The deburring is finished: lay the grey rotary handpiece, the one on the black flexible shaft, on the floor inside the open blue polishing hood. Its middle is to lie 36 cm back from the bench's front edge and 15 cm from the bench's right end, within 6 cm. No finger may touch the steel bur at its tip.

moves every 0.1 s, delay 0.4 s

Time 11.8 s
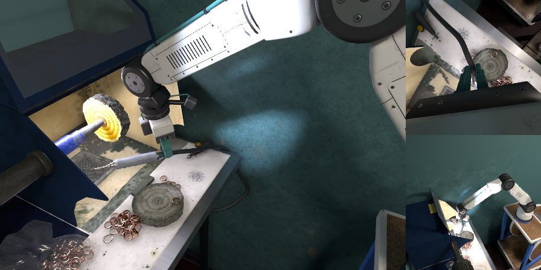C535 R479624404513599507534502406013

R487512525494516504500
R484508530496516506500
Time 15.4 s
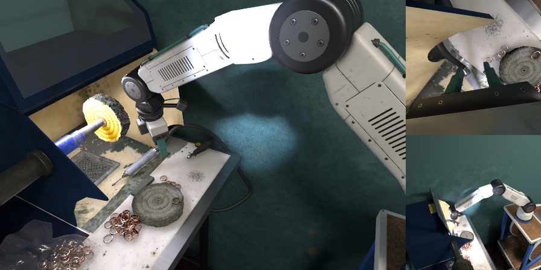C535 R471638425510599511542506409046

R498483495498506501500
R497482498499506501500
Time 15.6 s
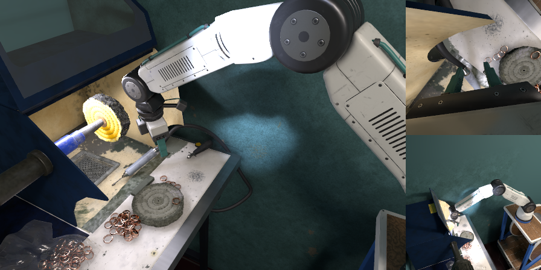C535 R471637425510599511541506409046

R497481500500506501500
R497482501500505501500
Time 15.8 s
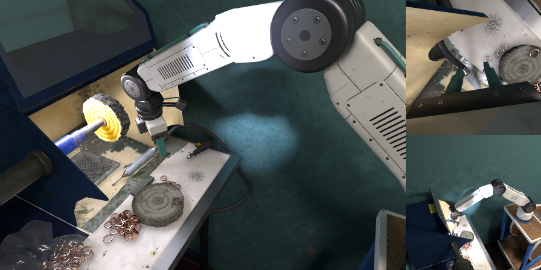C535 R470634424509599511539507408046

R498490501500503501500
hold
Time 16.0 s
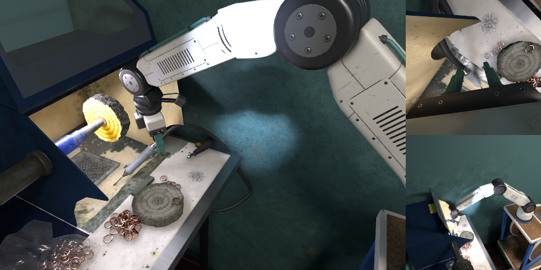C535 R470631424509599510535506406046

hold
hold
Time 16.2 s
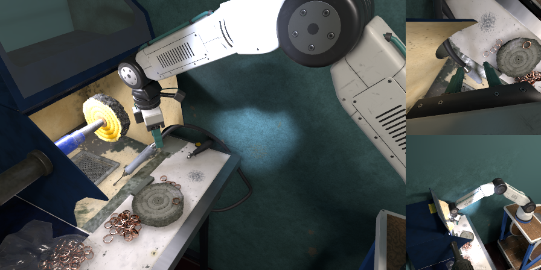C535 R469627424508599510531507405046

R501505508501501498500
R502511516502501496500
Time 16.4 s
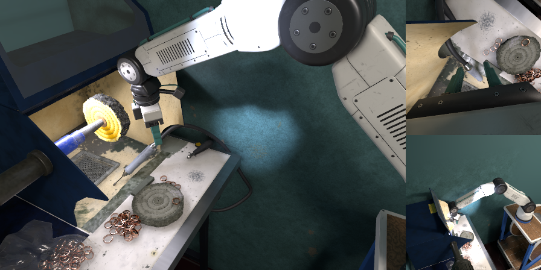C535 R469626424508599510530507405046

R502517517502500496500
R503518513502500496500
R503519508502500497500
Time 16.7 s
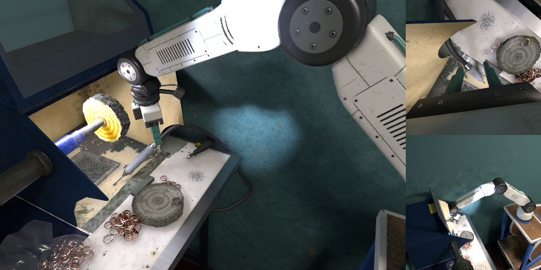C535 R469627425509599511530507405046

R503518505502500498500
R502510503
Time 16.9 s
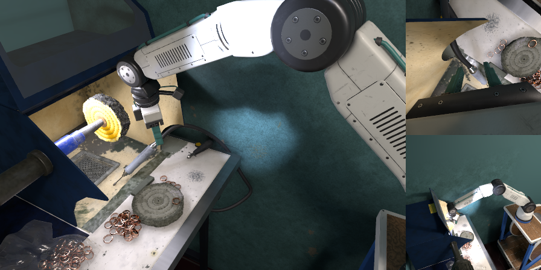C535 R470631430513598512530508405046

hold
hold
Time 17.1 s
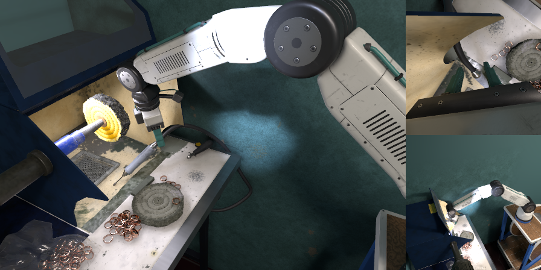C535 R470635431515598513530508405046

R500500499
R500500499500500500460
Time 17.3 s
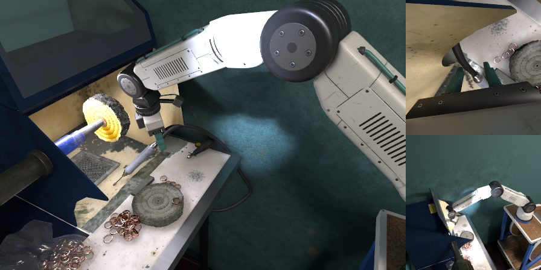C535 R471637432516598514530509405046

R500500500500500500460
R500500500500500500460
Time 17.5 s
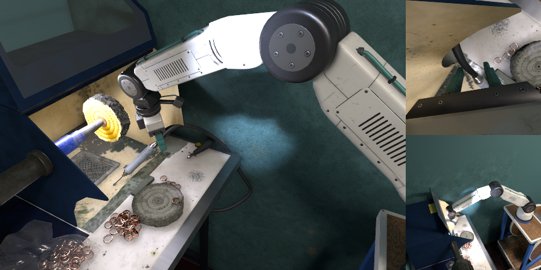C535 R471637432516598514530509405046

hold
R500500500500500500478
hold
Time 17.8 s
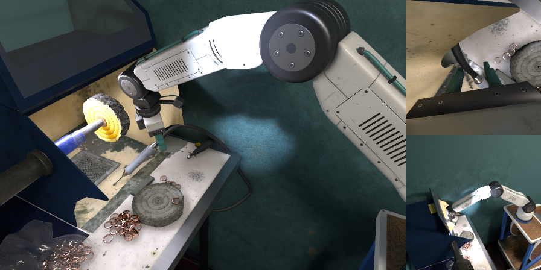C535 R471637432516598514530509405046

hold
hold
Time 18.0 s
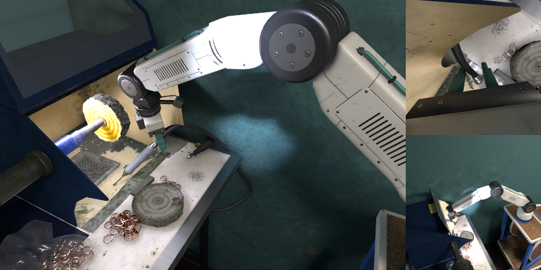C535 R471637432516598514530509405013

hold
hold
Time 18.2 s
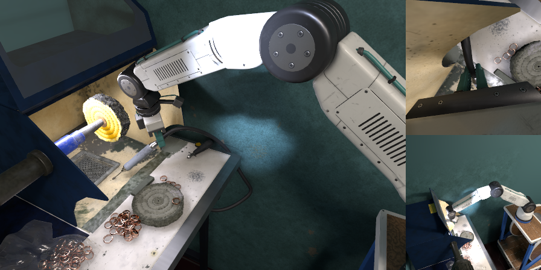C535 R471637432516598514530509405012

R499495498498502504500
R498490496497504508500
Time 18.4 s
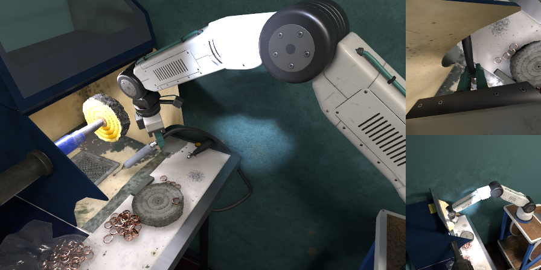C535 R471637432516598514530509405012

R497488496497506510500
R495489497497508510500
R492490499498509510500
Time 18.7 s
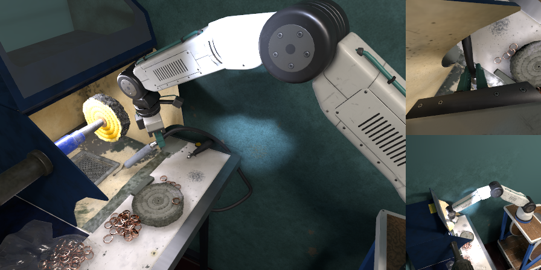C535 R471636432513598512528508404012

R491492500498510509500
R489494501499511509500
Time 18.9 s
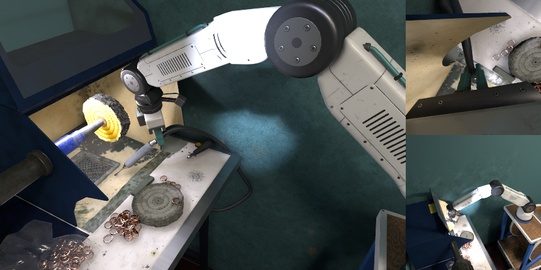C535 R470634431509599511524508403012

R487495502500512508500
R486495502500512507500
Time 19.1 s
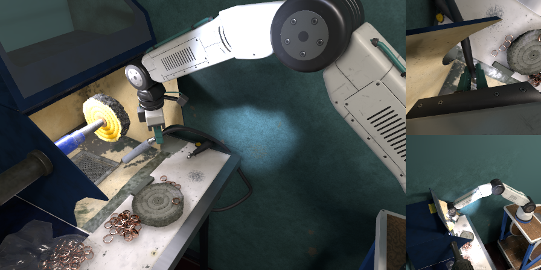C535 R469633431502600508517508402012

R484496503501512507500
R482497504502513506500
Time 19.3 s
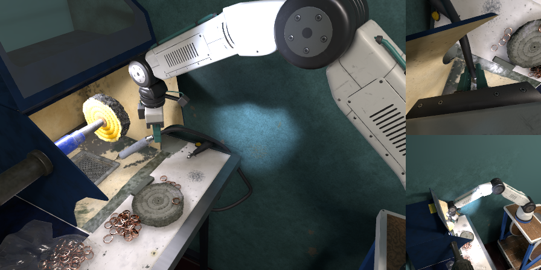C535 R468632432497600507509508401012

R479498504502514505500
R477499505502514505500
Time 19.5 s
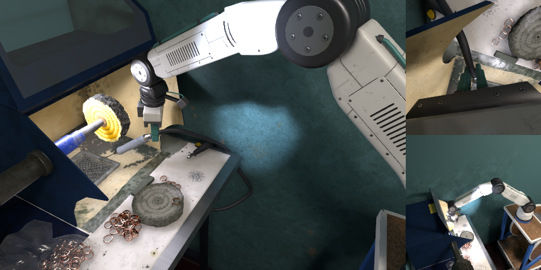C535 R465633433492599508498507400012

R478503506502513505500
R479508507502513504500
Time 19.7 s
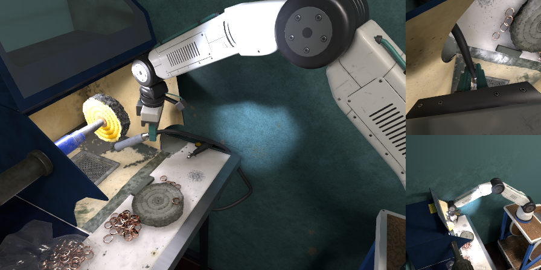C535 R463633434489599509491508401012

R480511507501512502500
R484514504501508500500
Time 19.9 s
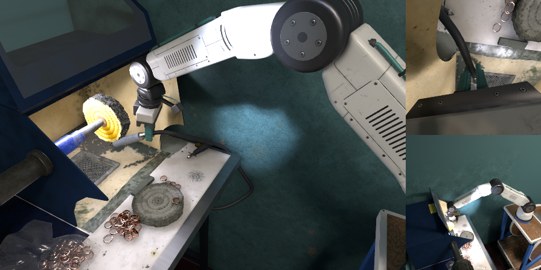C535 R460635436487599511481509402012

R487515501501504499500
R491513500501501499500
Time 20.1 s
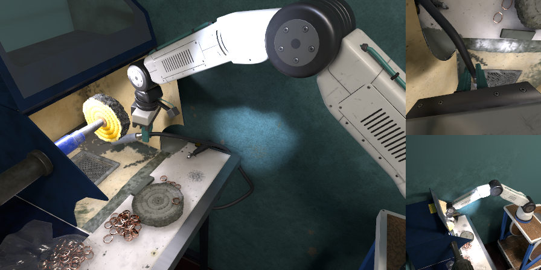C535 R457638438486598513473509404012

R494512499501499500500
R495510499501498501500
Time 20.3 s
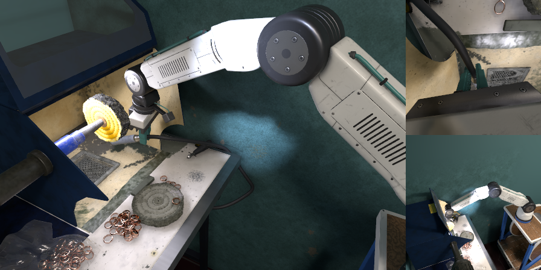C535 R456642440488598514468509406012

R496510499500497501500
R496506499500498501500
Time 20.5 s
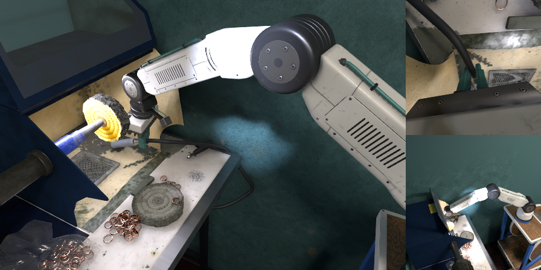C535 R455647440490599514468510406012

hold
R498500500
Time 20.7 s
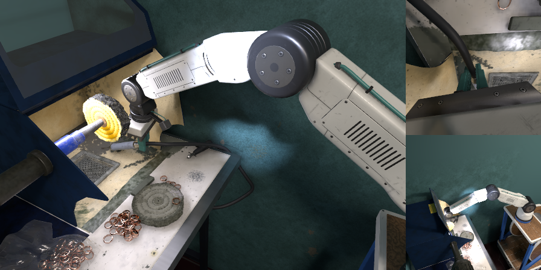C535 R455649440490599514470510405012

R498500500
hold
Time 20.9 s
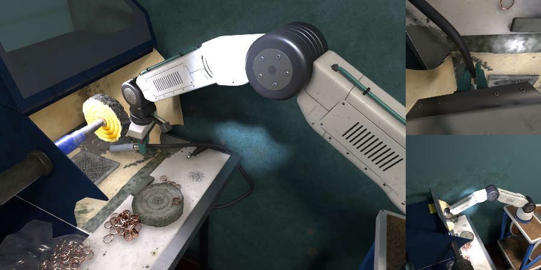C535 R454650440490599513472510405012

R496500498
R500500500500500500500
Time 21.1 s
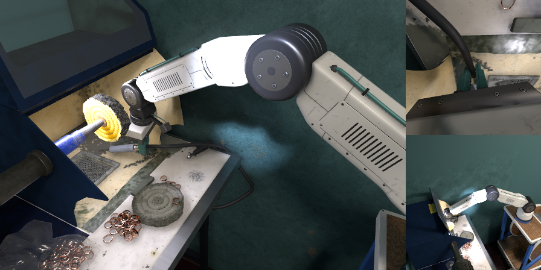C535 R455650440490599513472510405012

hold
hold
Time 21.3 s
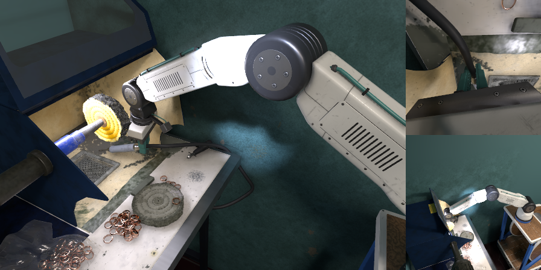C535 R455650441490599513472510405012

hold
R500500500500500500500
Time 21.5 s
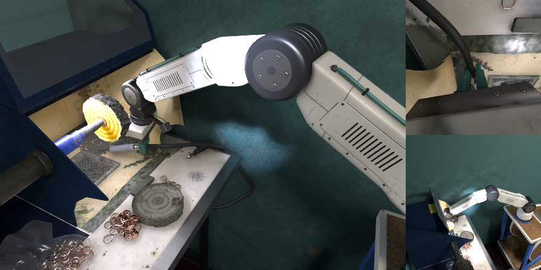C535 R455650441491599513472510405012

hold
hold
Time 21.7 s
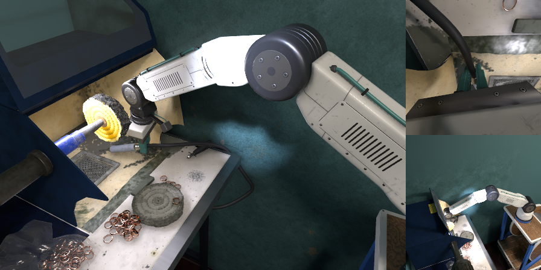C535 R455650441492599513472510405012

hold
hold
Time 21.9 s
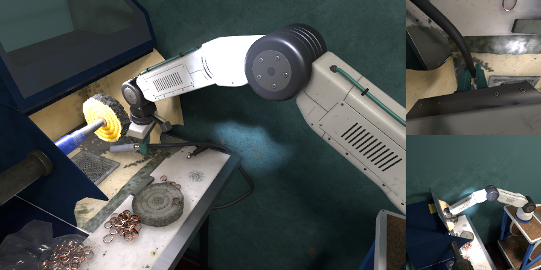C535 R455650441492599513472510405012

R499500500500500501540
R499500500500500501540
R499501500501500501540
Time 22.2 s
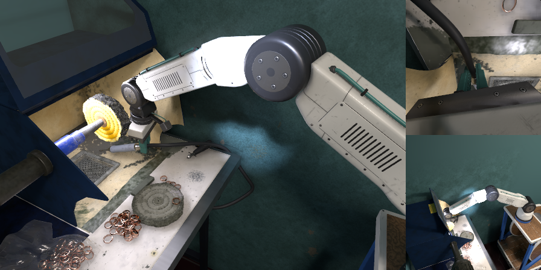C535 R455650441493599512472510404012

R499501500501500502540
R499500500500500502540
R500500500500500501533
R500501499500500500500
hold
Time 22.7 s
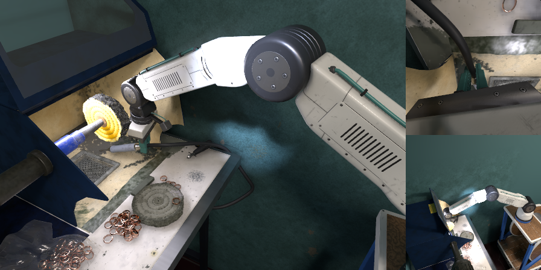C535 R455650441493599513472510405036

hold
hold
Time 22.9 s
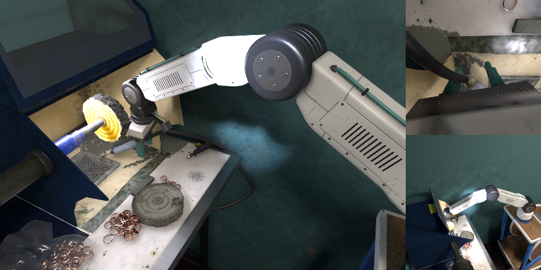C535 R455650441491599513472510405052

hold
hold
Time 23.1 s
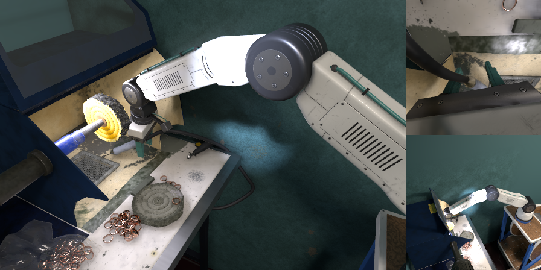C535 R455650441492599513472510405076

hold
hold
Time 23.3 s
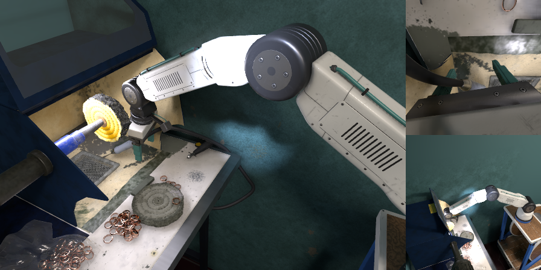C535 R455650441492599513472510405084

R496487498501499504500
R493475496501498507500
R496467494501497507500
R500467492500497506500
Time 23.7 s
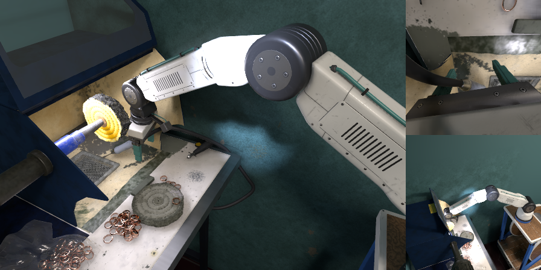C535 R455650441491599513472510405084

R503464490499495506500
R507468486497494505500
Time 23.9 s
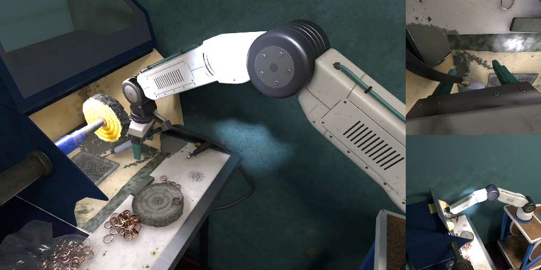C535 R454645440486598514473510404084

R511471482497494504500
R515474478497494503500
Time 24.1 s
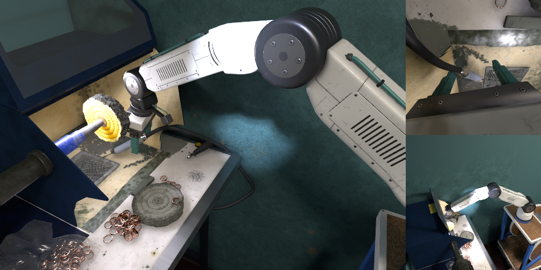C535 R453637438481597514475509404084

R521478473497495503500
R526482469498497502500
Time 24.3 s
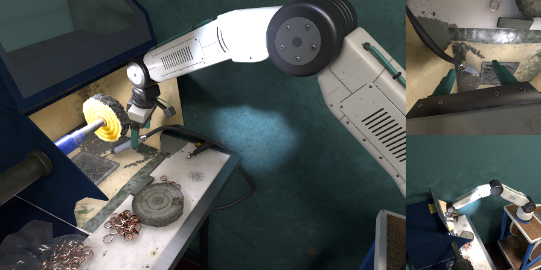C535 R455630435477597511479506402084

R529485464499498501500
R532488460499500500500
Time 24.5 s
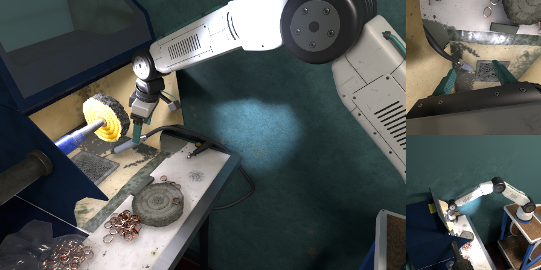C535 R458624430474596508483503401084

R534491459
R535493460499502499500
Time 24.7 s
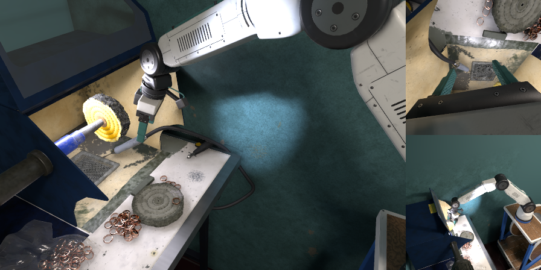C535 R465620422471596506486502401084

R537494463499503498500
R538495468499503498500
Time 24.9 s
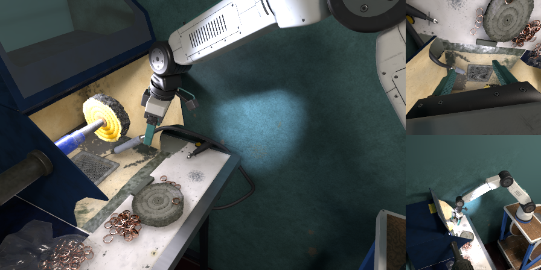C535 R473617413471596505486501401084

R532496475500503498500
R524497483
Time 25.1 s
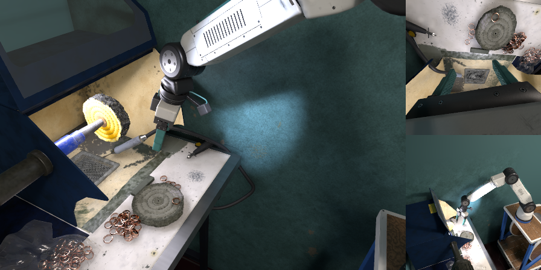C535 R478616406471596505485501401084

R512499491499501499500
R504500497
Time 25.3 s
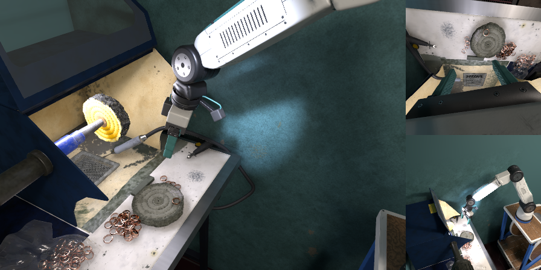C535 R489615397473596506481501402084

hold
hold
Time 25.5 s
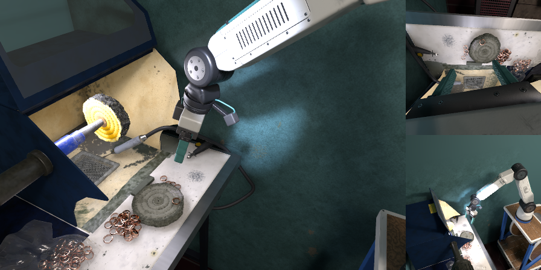C535 R492614395474596506480501402084

hold
hold
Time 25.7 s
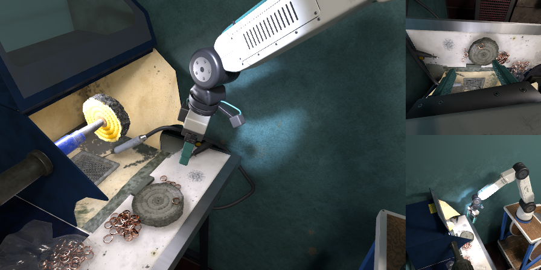C535 R493614394474596506480500402084

hold
hold
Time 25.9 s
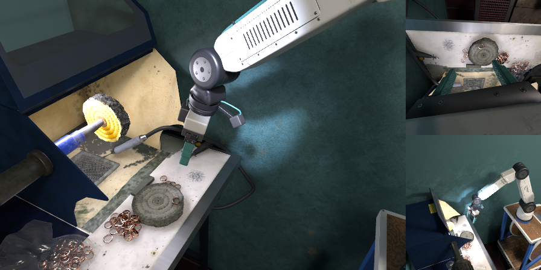C535 R493614394474596506480500402084

hold
hold
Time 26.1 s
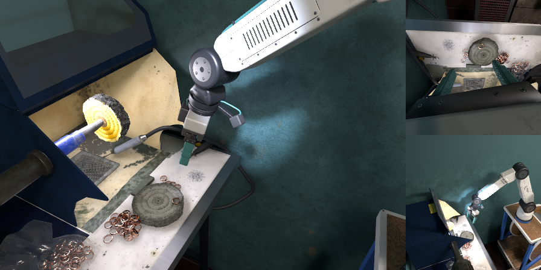C535 R493614394474596506480500402084

hold
hold
